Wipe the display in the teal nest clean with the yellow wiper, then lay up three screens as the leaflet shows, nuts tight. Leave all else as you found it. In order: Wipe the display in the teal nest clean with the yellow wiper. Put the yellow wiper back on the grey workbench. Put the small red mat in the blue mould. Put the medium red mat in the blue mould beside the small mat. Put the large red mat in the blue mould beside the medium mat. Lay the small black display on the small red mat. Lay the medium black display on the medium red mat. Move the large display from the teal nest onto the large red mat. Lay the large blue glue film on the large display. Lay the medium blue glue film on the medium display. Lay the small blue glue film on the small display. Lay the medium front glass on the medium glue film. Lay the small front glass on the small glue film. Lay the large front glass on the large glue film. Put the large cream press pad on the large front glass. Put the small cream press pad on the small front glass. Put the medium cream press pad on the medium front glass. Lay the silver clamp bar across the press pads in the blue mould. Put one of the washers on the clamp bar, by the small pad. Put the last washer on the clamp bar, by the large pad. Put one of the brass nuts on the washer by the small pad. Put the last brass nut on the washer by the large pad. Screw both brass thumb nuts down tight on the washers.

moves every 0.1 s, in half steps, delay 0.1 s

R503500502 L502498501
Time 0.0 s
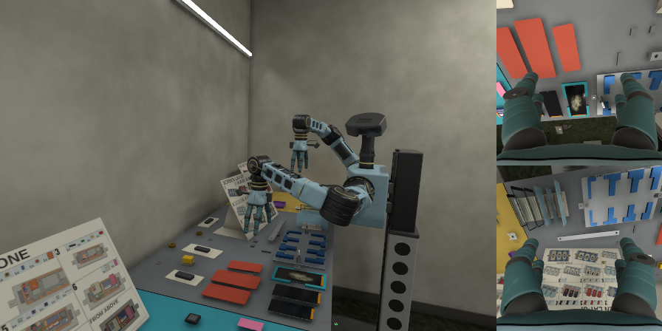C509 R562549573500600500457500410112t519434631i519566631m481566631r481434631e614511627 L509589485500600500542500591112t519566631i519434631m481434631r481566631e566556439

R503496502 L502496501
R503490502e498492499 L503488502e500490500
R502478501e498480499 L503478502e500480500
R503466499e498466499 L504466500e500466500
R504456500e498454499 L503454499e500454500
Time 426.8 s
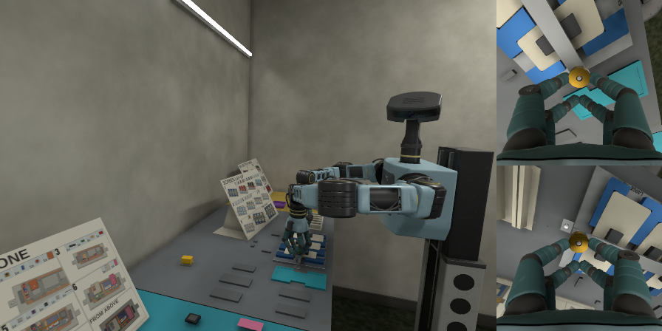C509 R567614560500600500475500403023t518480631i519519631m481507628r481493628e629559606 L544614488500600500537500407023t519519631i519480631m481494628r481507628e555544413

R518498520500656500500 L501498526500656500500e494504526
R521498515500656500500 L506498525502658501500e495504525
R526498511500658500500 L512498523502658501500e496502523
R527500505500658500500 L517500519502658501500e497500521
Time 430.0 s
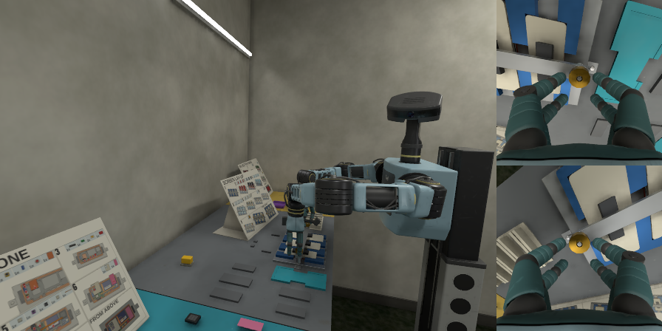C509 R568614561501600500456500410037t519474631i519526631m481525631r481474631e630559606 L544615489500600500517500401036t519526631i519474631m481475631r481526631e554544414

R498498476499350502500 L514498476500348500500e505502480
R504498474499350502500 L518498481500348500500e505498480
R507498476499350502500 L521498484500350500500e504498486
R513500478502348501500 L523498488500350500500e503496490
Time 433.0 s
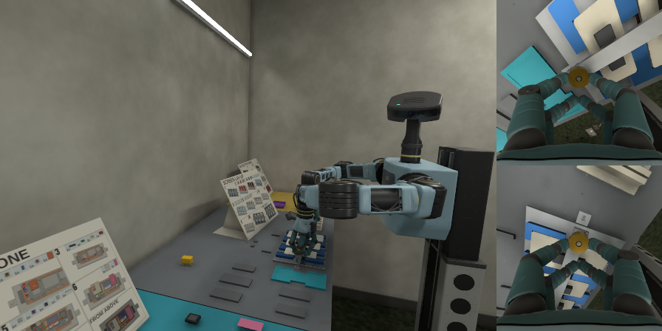C509 R571614554500600500596500471023t518480631i519519631m481506627r481492627e628558605 L551615485500600500594500533023t518519631i519480631m481492627r481506627e555544410

R482498515500658500500 L477498500500656500500
R486498520502658501500 L476498505500658500500
R490498522502658501500 L480498511502658501500
R496498523500656500500 L482498515502658501500e495504516
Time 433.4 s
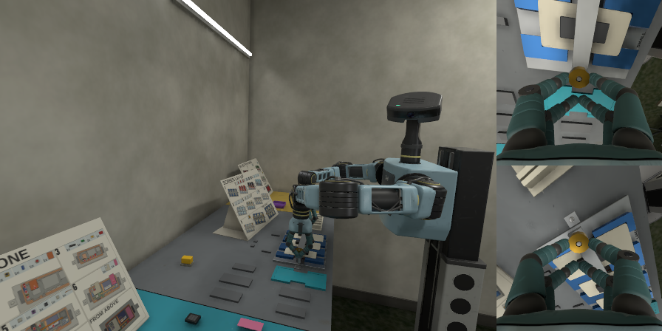C509 R568614557500600500549500413023t518480631i519519631m481506627r481492627e627559605 L547615485500600500591500459023t518519631i519480631m481492627r481506627e555544411

R502498524500656500500 L486498520502658501500e494502522
R506498525500656500500 L489498523500656500500e494496526
R512498523500658500500t501509497i499486495 L495498525500656500500e494500526
R517498519500658500500i499486495 L501498526500656500500e493502531
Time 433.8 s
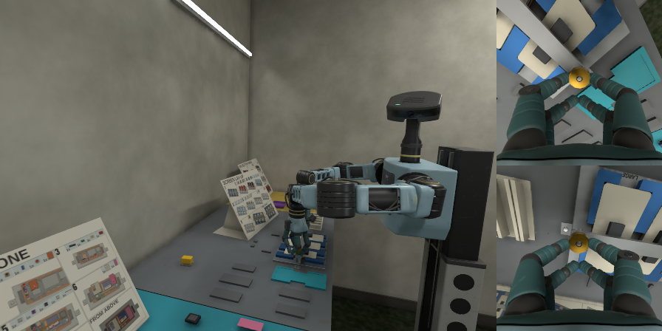C509 R567614561500600500465500406023t518480631i519519631m481506627r481492627e630560606 L544615488500600500527500404023t518520631i519481631m481492627r481506627e554544415

R521498515500658500500i498486495 L506498525502658501500e495504525
R525498512500656500500i498486495 L512498523502658501500e496500523
R526498506500656500500i498486495 L516498521502658501500e497500521
R528498500500656500500i498486495e518502506 L520498517500656500500e496502519
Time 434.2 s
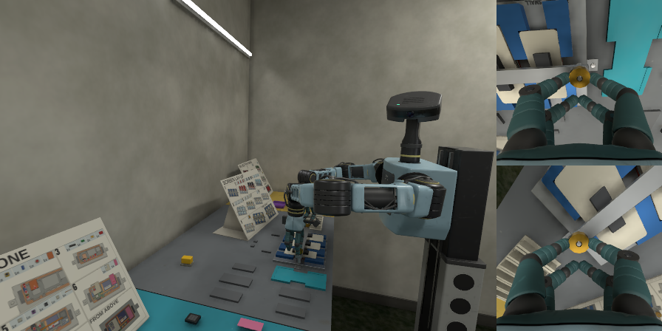C509 R570614563500600500406500467023t519480631i519519631m481506627r481492627e634560607 L545615492500600500443500418023t519520631i519481631m481492627r481506627e554544418

R526498495500656500500i498486495e514502504 L523498511500656500500e497502512
R527498490500656500500i498486495e512500503 L525498508500656500500e500502507
R523498485498658499500i498486495e508504502 L527500502502656501500e497500501
R520498482498658499500i498486495e503506499 L527500497500658500500e501500498
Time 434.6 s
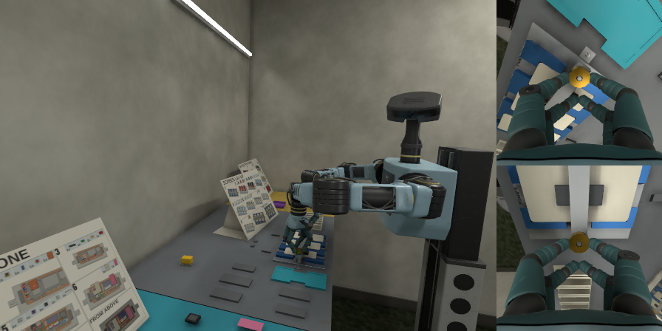C509 R575614563500600500420500560023t519481630i519520631m481506627r481492627e636560608 L549615495500600500400500502023t519520631i519481631m481492627r481506627e553544420

R516498477500658500500t500508498i498485495 L526498492500658500500e501502494
R511498474500656500500i498485495 L523498485500658500500e502502489
R505500473500656500500i498485495 L518498481501656498500e503502483
R501500475500648500500t500506499i499489497m500499500r500501500 L515498479500650500500t500494499i500511497e504496481
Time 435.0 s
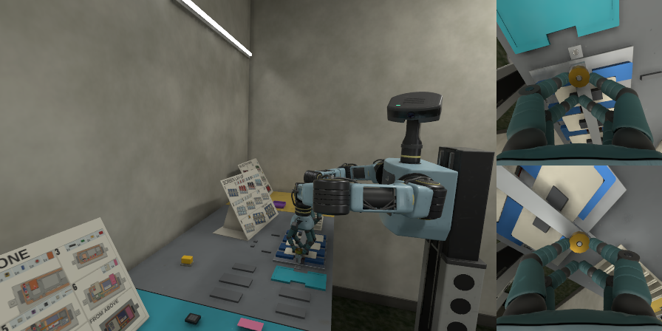C509 R577614559500600500495500600023t519481631i519520631m481506627r481492627e635561607 L553615493500600500437500578023t519519631i519480631m481492627r481506627e554544418

R500500481500610500500t500502499i499496499 L510500483500610500500t500498500i500504499m500501500r500499500
R499498490500558500500t500499500i500501500m500501500r500499500 L506500490500558500500t500502500i500499500m500499500r500501500
R503498502500480500500t500497500i500503500m500503500r500497500 L501500503500480500500t500504499i500497499m500497500r500503500
R504498514500416500500t500495500i500505500m500505500r500495500 L496500511500414500500t500505499i500496499m500495500r500506500
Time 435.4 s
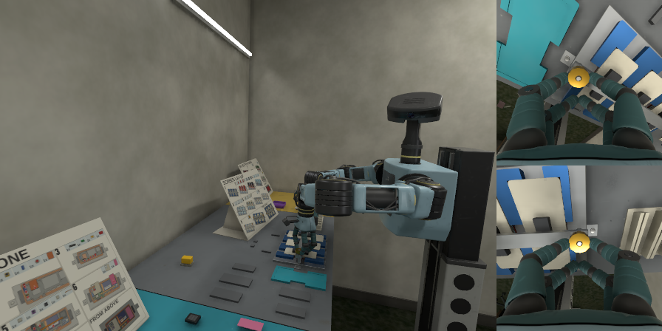C509 R576614557500600500539500592026t518480631i519521631m481507627r481491628e634563607 L554615491500600500477500597026t519520631i519478631m481491628r481507628e554544416

R504500521500372500500t500493500i500507499m500514502r500488502e515486506 L490500517500372500500t500506500i500494499m500488502r500514502e499502518
R500500523500354500500t500497500i500503500m500515503r500487503e511486504 L485498517500356500500t500503501i500496500m500487503r500515503e498500520
R496500523500350500500t500499500i500501500m500512503r500489503e509486505 L482498515500350500500i500499501m500489503r500512503e497498517
R491498520500350500500m500508502r500493502e503492502 L481500509500350500500m500493502r500507502e500500512
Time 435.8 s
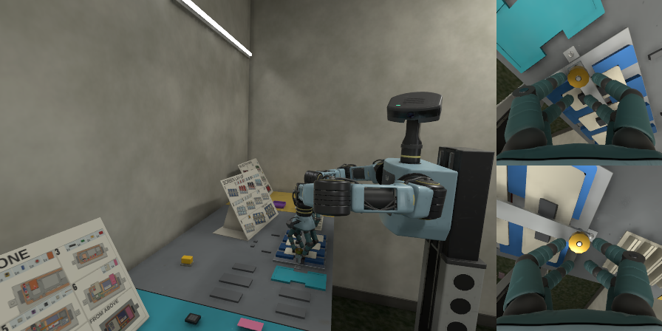C509 R576614560500600500473500596037t518474631i519527631m481520629r481480630e636561608 L552615494500600500422500563037t519526631i519473631m481480630r481520630e553544419

R485498517500350500500r500496501e497494501 L479500504500348500500i500501500r500504501e500502507
R483498513500348500500e493494500 L478498498500350500500e498502503
R481498509500348500500r500498500e488494497 L478498494500350500500r500502500e501502498
R479498504500348500500e484496495 L478498490500350500500m500499500e504500493
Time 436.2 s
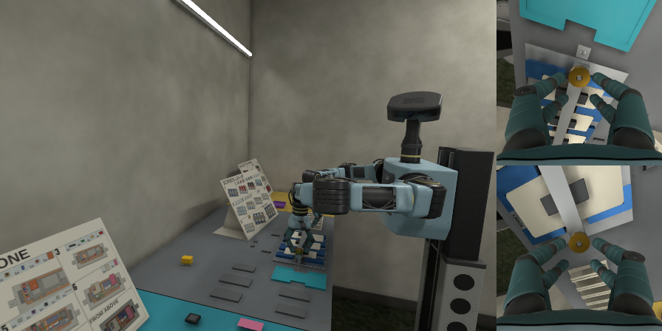C509 R574614563500600500406500535036t518474631i519526631m481525631r481475631e635560608 L548615494500600500404500474036t519526631i519474631m481475631r481525631e553544419

R478498498500350500500e480496495 L481500484500348500500e502500489
R478500494500350500500 L483500481500348500500e502502489
R480498491500350500500 L487498478500348500500e503502483
R482498487500348500500 L494498475500350500500e504496481
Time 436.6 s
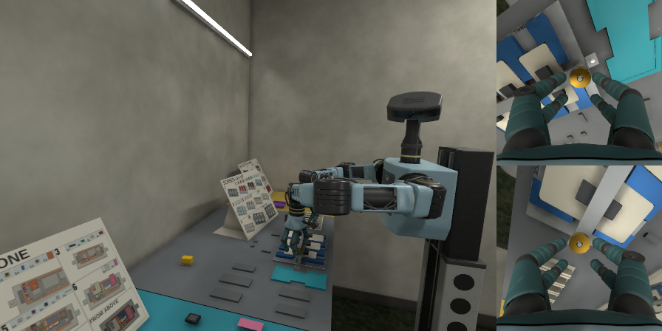C509 R570614563500600500411500454036t518474631i519526631m481525631r481474631e632559607 L545615492500600500456500410036t519526631i519474631m481474631r481526631e554544417

R485498482500348500500 L499500474500350500500
R489498480500348500500 L504498474500350500500
R494498475500350500500 L508498475500350500500
R498500476500350500500 L513500478500348500500e505500480
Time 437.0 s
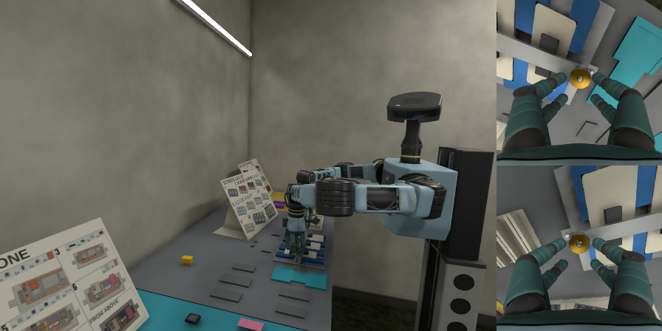C509 R568614561500600500466500406036t518474631i519526631m481525631r481474631e629559606 L544615489500600500527500404036t519526631i519474631m481474631r481526631e555544413

R504500474500350500500 L518500481500348500500e505496484
R507500476499350502500 L521500484500348500500
R513498478499348502500e496490500 L525498489498350499500
R517498480500348500500 L526498492498350499500
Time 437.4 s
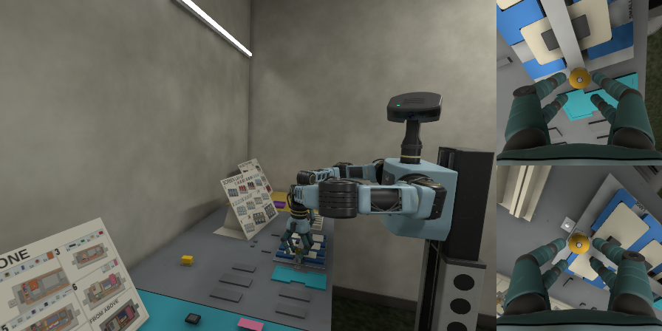C509 R568615557500600500547500412036t518474631i519526631m481525631r481474631e627559605 L547615486500600500590501456036t519526631i519474631m481474631r481526631e555544411

R521498484500348500500 L527498497500350500500
R523500488500350500500 L526500504500348500500
R525498494500350500500 L525500508500348500500e498500508
R524498498500354500500t500506500i500495500m500496500r500506500 L521500512500352500500t500494500i500506500m500505500r500494500e496496514
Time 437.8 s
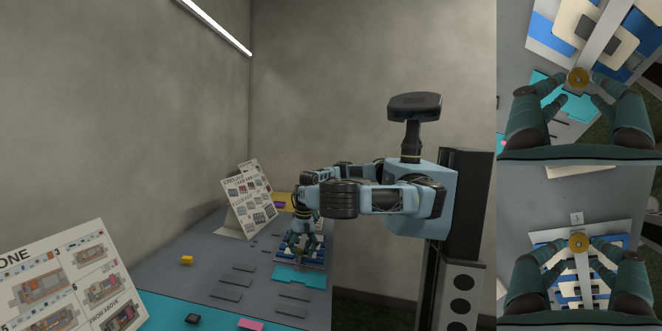C509 R571614554500600500599500487036t518474631i519526631m481525631r481474631e628558605 L551615486500600500588500547036t519526631i519474631m481474631r481526631e555544411

R522498502500372500500t500510500r500510500 L518498513500372500500i500510500r500490500
R517500503500398500500t500505500i500495500m500496500r500505500 L512500512500400500500t500494500i500505500m500505500r500495500
R512500503500436500500t500499500i500495500m500496500r500505500 L509500508500436500500t500495500i500499500m500505500r500495500
Ri500495500m500496500r500503500 Lt500499500m500505500r500497500
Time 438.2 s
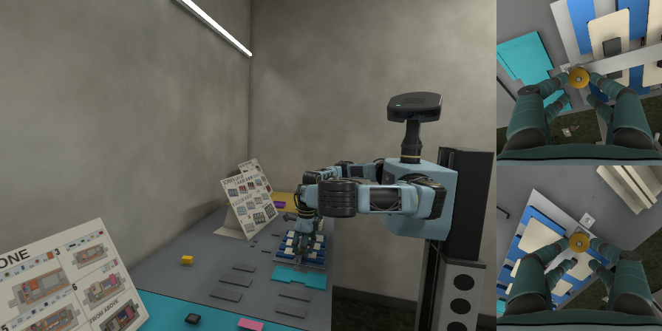C509 R574614555500600500590500543026t519480631i519522631m481522631r481481631e630557606 L553615488500600500548500588025t519520631i519478631m481479631r481519631e555544413

Ri500500499m500496500 Lt500498499i500505499m500502499r500497499
Rt500504499i500497499m500498499r500502499 Lt500495498i500512497m500506498r500494498
Rt500508498i500493498m500494498r500507498 Lt500492497i500517495m500510496r500489496
Rt500510497i500486496m500490496r500511496 Lt500491497r500490496
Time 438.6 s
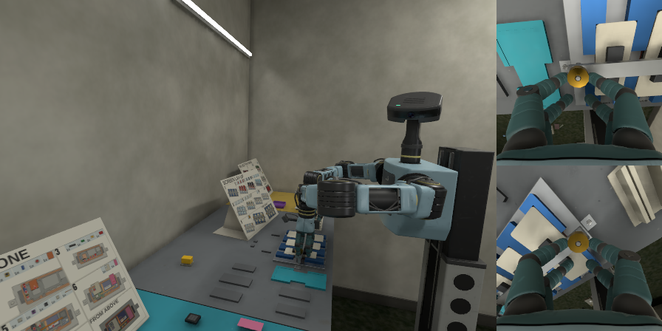C509 R574614555500600500586500551025t519479631i519520631m481517630r481485630e631557607 L554615488500600500539500592024t519518631i519479631m481487629r481512629e555544413

R498498496500526500500i500486495r500510496 L498498496500526500500
R491498495500572500500t500509497i500485495m500493498r500507497 L494498490500572500500
R482498494500616500500e482502492 L489498484500616500500r500499500e504498486
R479498497500642500500e482502492 L484498484502642501500e505498484
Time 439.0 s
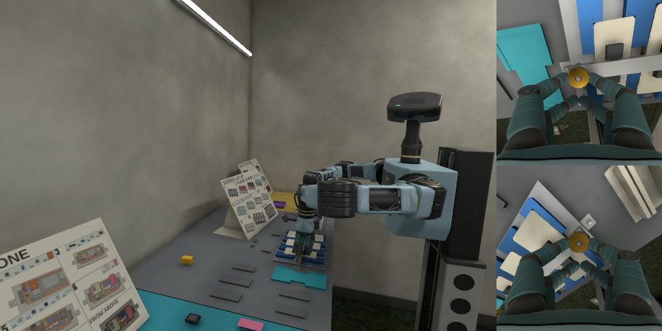C509 R574614554500600500595500532023t518480631i519519631m481508627r481494627e629558606 L553615487500600500557500582023t519518631i519479631m481491627r481507627e555544412

R477498503500652500500e483502493 L479498488502654501500e502496489
R477498507502656501500e487504495 L477498491502656501500e501498494
R481498512502656501500 L476498497500656500500
R484498516502658501500 L475498504500656500500
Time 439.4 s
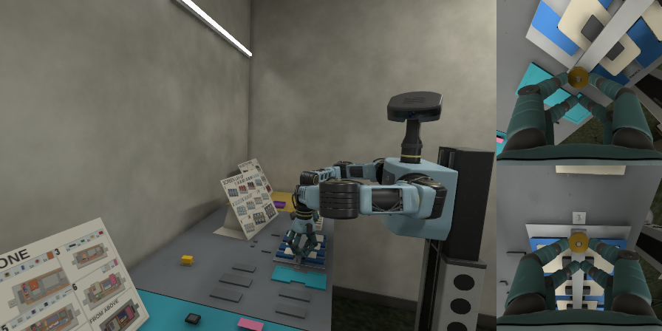C509 R569614555500600500581500442023t518480631i519519631m481508627r481494627e627558605 L549615485500600500600500501023t519518631i519479631m481491627r481506627e555544410

R488498521500658500500 L476498509500658500500
R493498524500658500500 L478498513500658500500e495502516
R499498525500656500500 L483498518502658501500e495498520
R504498525500656500500 L487498522502656501500e494498526
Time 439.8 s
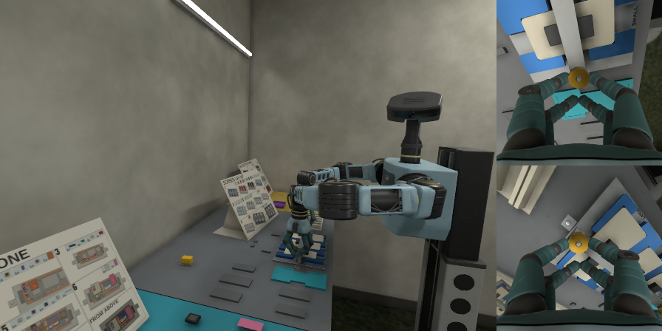C509 R567615558500600500518500402023t518480631i519519631m481508627r481494627e628559605 L546615486500600500573500431023t519519631i519480631m481491627r481506627e555544412

R509498524500656500500 L492498525502656501500e494502526
R515498523500658500500 L498498527500656500500e494504526
R519500518500658500500 L505498526500658500500e495500525
R524498514500658500500 L510498527500656500500e495502525
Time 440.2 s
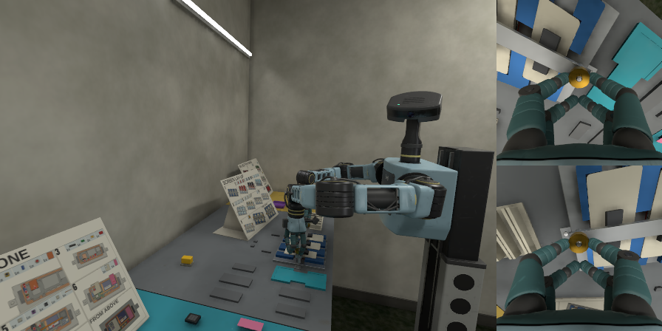C509 R568615562500600500436500423023t518480631i519519631m481508627r481494627e631560606 L544615490500600500494500400023t519519631i519480631m481491627r481506627e554544416

R524498510500656500500 L515498523502656501500e496502523
R527498505500656500500 L518498520502656501500e497502517
R529498498500656500500 L523498516500658500500e497502517
R527498493500656500500 L526498511500658500500e498502511
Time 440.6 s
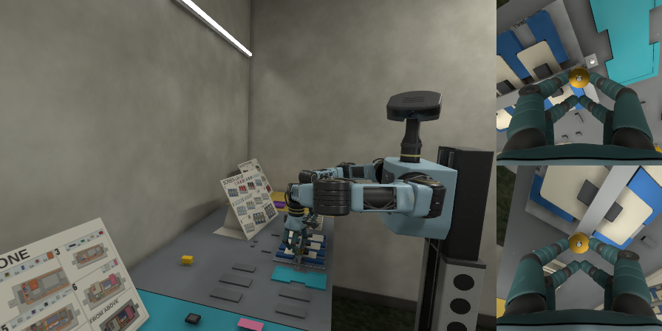C509 R572615564500600500400500499023t518480631i519519631m481508627r481494627e635560608 L546615493500600500420500440023t519519631i519480631m481491627r481506627e553544419

R525498489500656500500 L527498505500656500500e500498504
R522500483500658500500e505504503 L528498500500656500500
R518500478498658499500 L527498493500656500500
R514498476498658499500 L525498489500658500500
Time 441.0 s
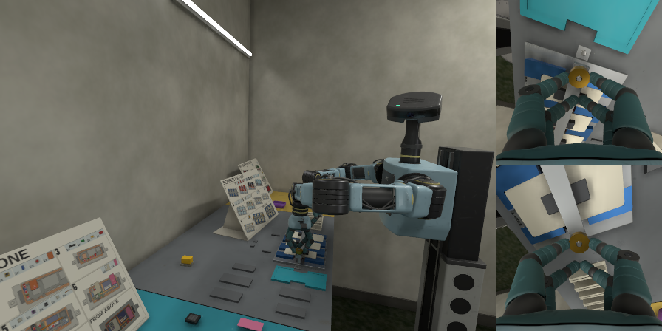C509 R575615562500600500435499576023t518481630i519520631m481508627r481494627e637561608 L550615494500600500403500523023t519519631i519480631m481491627r481506627e553544419

R508498475500656500500 L522500483501658498500
R504498474500656500500 L518498481500658500500e503498483
R500498477500632500500t500504499i500492498m500499500r500501500 L513498482500632500500t500495499i500507498
R500498484500588500500t500501500i500501500m500499500r500501500 L508498486500588500500t500501500i500501500m500499500
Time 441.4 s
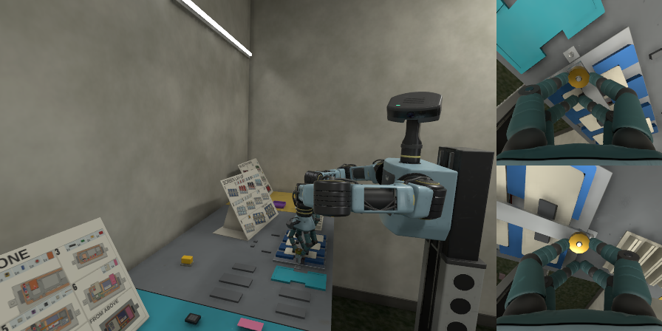C509 R576615558500600500516500599023t518480630i519519631m481508627r481494627e635563607 L553615492500600500455500589023t519519631i519480631m481491627r481506627e554544417

R500500496500520500500t500498500i500502500m500502500r500498500 L502498497500518500500t500503500i500498500m500498500r500502500
R505500508500444500500t500496500i500504500m500504500r500496500 L498500508500444500500t500505500i500497500m500496501r500505501
R503500518500390500500t500493500i500506500m500512502r500487502 L493500517500390500500t500507500i500493500m500489502r500513502e496500519
R503498523500362500500m500513502r500485502 L489500519500360500500t500504500m500488503r500514503e497498521
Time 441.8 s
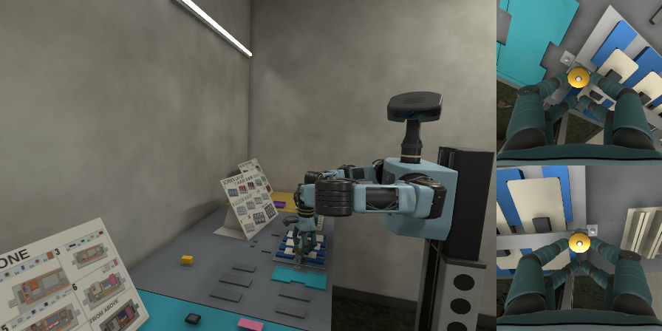C509 R577615558500600500514500599032t518476631i519524632m481513628r481489628e635563607 L553615492500600500453500589032t519524631i519475632m481487628r481512628e554545417

R498498522500352500500t500498500i500502499m500512502r500487502e509488505 L484500516500352500500i500498500m500489503r500513503
R494500522500350500500m500508502r500491502e506486506 L481500512500350500500m500492502
R489498519500348500500 L478498506500350500500r500505501
R484498516500348500500r500497501 L478498501500348500500
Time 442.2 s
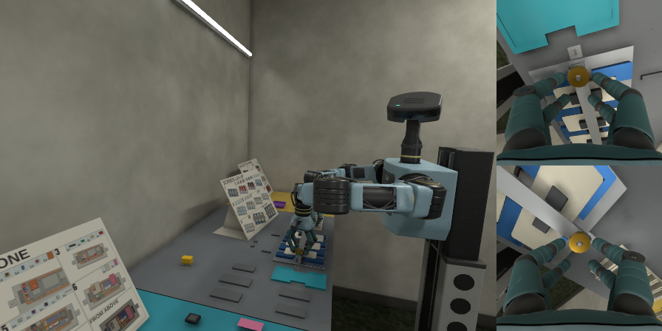C509 R576615562500600500437500578036t518474631i519526631m481524631r481476630e636561608 L550615495500600500403500525037t519526631i519473632m481476631r481524631e553544420

R481498512500348500500 L477498496500348500500m500498500r500502500
R480498507500350500500m500501500 L477498491500348500500
R478500501500350500500 L480500486500350500500e502500489
R479498497500350500500 L482500483500350500500e502498489
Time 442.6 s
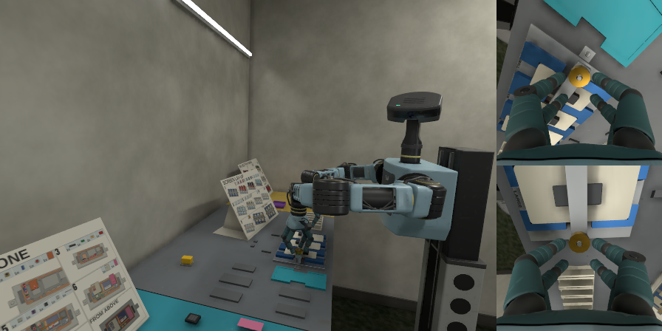C509 R573615564500600500401500515036t518474631i519526631m481525631r481475631e635560608 L547615494500600500411500453037t519526631i519473632m481474631r481525631e553545419

R479498492500348500500 L487500478500350500500e503494488
R479498488500348500500 L491498476500350500500
R482500483500348500500 L496498475500350500500
R486498480500350500500e475492492 L501498475500348500500
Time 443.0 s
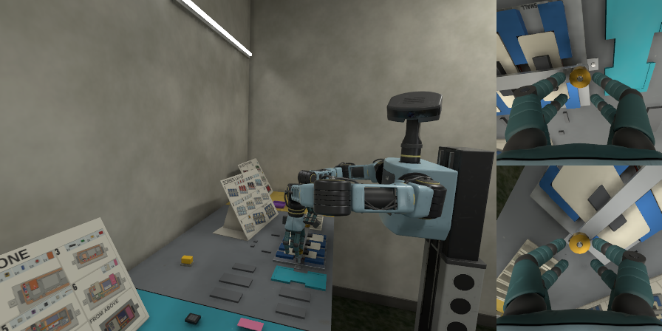C509 R569615563500600500423500436036t518474631i519526631m481526631r481475631e631560606 L544615491500600500475500403037t519526631i519473632m481474631r481526631e554544416

R490498478500350500500 L505500475500348500500
R495498476499350502500 L510500476500348500500e505498480
R501498475499348502500 L515500479500350500500e505496480
R507498476500348500500 L520498482500350500500e505494484
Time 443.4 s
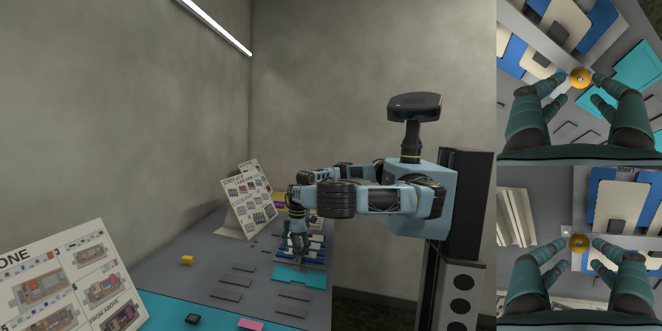C509 R567615559500600500496500400036t518474631i519526631m481526631r481475631e628559605 L545615487500600500556500417037t519526631i519473632m481474631r481526631e555544412

R511500477500348500500 L524498486500350500500e504498486
R515500479500350500500 L526498492500348500500e502498492
R517498482500350500500 L525500496500348500500e500502500
R522498487499350502500 L525500501500348500500e499504502
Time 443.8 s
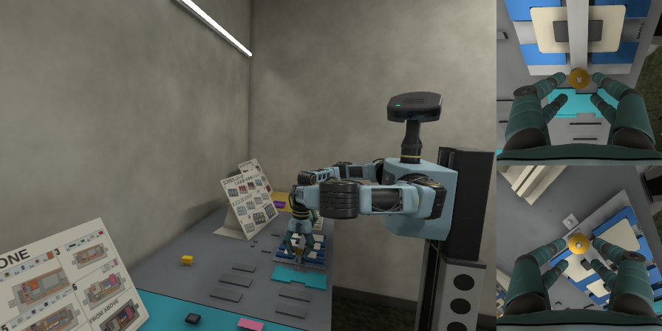C509 R569615556500600500572500431036t518474631i519526631m481526631r481475631e627558605 L548615485499600500599501486037t519526631i519473632m481474631r481526631e555544410

R524498491500350500500 L525500505501350498500e499500506
R525500496500350500500 L524500510501350498500
R523500500500362500500t500510500i500490500m500495500r500509500 L521498512500362500500t500495500i500506499m500510500r500490500
R520498502500384500500 L515498514500384500500
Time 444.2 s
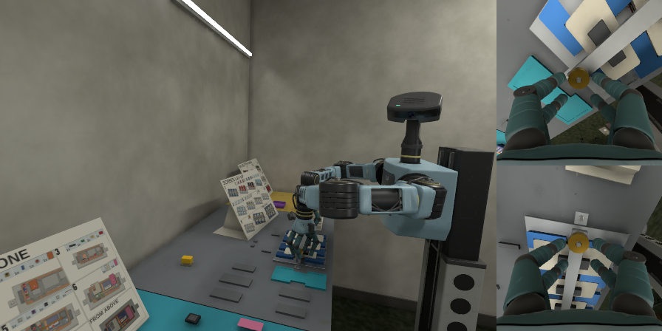C509 R573615554500600500599500516032t518476631i519524631m481525631r481476631e629558606 L552615487500600500570500572034t519525631i519474631m481476631r481524631e555544412

R515498502500416500500t500505500i500496500m500495500r500504500 L510498511500418500500t500495500i500506500m500505500r500495500
Rt500499500i500501500m500495500r500504500 L506500506500452500500t500495500i500505500m500504500r500497500
Rm500495500 Lt500499500i500502500
Rt500503499i500497499m500498499r500502499 Lt500497499i500507498m500507498r500493498
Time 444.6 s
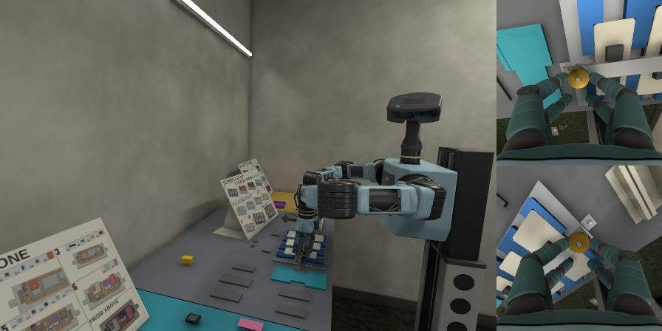C509 R574615555500600500587500550027t518479631i519521631m481519631r481482631e630557607 L553615488500600500541500591025t519520631i519478632m481483631r481517631e555545413

R503500499500498500500t500507498i500491498m500495498r500505498 Lt500493497i500512496m500511496r500489496
Rt500510497i500487496m500491496r500510496 Lt500492497i500513495m500511495r500489495
Rt500510497i500486496m500490497r500510497 Lt500491497i500515495m500509496r500491496
R501498498500508500500i500487496m500493498 L501498498500504500500m500505499r500495499
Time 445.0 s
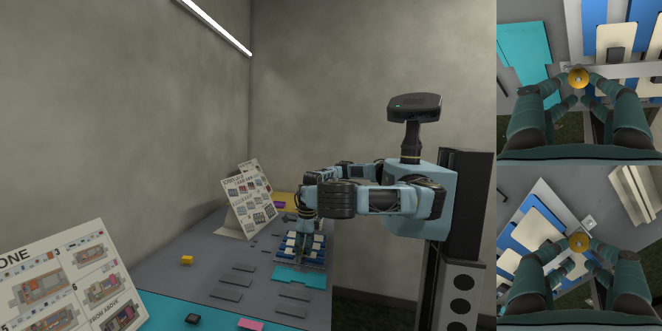C509 R574615555500600500586500551023t518480631i519520631m481512628r481490628e630557607 L553615488500600500539500592023t519519631i519479631m481493627r481507627e555545413

R495498497500548500500m500497499r500503499e492494498 L500498496500522500500
R487498495500596500500 L498498492500544500500m500503499
R481498496500632500500 L496498491500562500500
R477500500500650500500 L494498490500570500500
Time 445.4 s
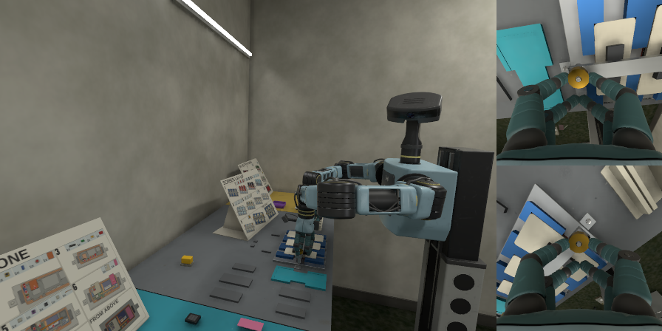C509 R573615554500600500599500513023t518480631i519519631m481508627r481494627e629557606 L553615487500600500556500583023t519518631i519479631m481493628r481507628e555544412

R478500506502656501500 L494498490500572500500
R480500511502658501500 L493498491500572500500e501496494
R482500515502658501500 L491498492500572500500e501494494
R485498517500650500500t500507498i500490497 L492498493500568500500e501494498
